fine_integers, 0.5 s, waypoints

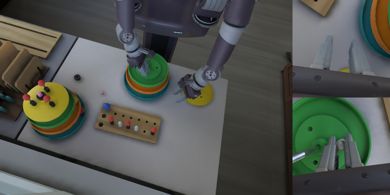R 349 -50 154, 9 42 -91, 98 -22 -1, 17. L 436 114 122, 14 -40 -91, -94 -33 0, 32. Base. Camera 837 -24 887, -44 0 -90, -16 98 8
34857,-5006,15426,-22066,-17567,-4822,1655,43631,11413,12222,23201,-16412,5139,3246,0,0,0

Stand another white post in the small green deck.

34817,-5050,15515,-22065,-17562,-4808,3155,43626,11421,12224,23202,-16414,5136,3246,3,-7,-2
